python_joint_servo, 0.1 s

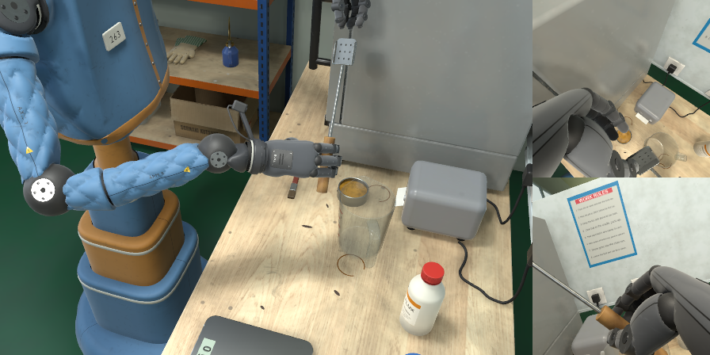R joints 30 35 -35 96 24 -25 77, 623 -159 1178, 45 75 -48, 89 -34 31, 15, tips 17 29 123, 25 61 125, 6 61 124, -14 60 121. L joints 96 7 -66 65 64 -99 127, 613 0 1380, 17 -60 -78, -45 -75 48, 36, tips 17 -20 123, 26 -73 125, 6 -73 124, -15 -73 121. Torso joints 571. Camera 751 -948 1834, -22 70 -68, 95 30 0
right.servo_j([0.524, 0.603, -0.605, 1.681, 0.411, -0.428, 1.351])
right.gripper.move(0.015)
right.move_thumb(0.017, 0.029, 0.123)
right.move_index(0.025, 0.061, 0.125)
right.move_middle(0.006, 0.061, 0.124)
right.move_ring(-0.014, 0.060, 0.121)
left.servo_j([1.672, 0.116, -1.158, 1.136, 1.125, -1.722, 2.209])
left.gripper.move(0.036)
left.move_thumb(0.017, -0.020, 0.123)
left.move_index(0.026, -0.073, 0.125)
left.move_middle(0.006, -0.073, 0.124)
left.move_ring(-0.015, -0.073, 0.121)
torso.move(0.571)

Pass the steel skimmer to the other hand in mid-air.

right.servo_j([0.524, 0.603, -0.605, 1.680, 0.413, -0.428, 1.351])
right.gripper.move(0.000)
right.move_thumb(0.019, 0.057, 0.112)
right.move_index(0.024, 0.044, 0.118)
right.move_middle(0.006, 0.054, 0.121)
right.move_ring(-0.014, 0.056, 0.120)
left.servo_j([1.659, 0.107, -1.162, 1.132, 1.114, -1.711, 2.223])
left.gripper.move(0.035)
left.move_thumb(0.017, -0.023, 0.123)
left.move_index(0.026, -0.070, 0.125)
left.move_middle(0.006, -0.071, 0.124)
left.move_ring(-0.015, -0.070, 0.121)
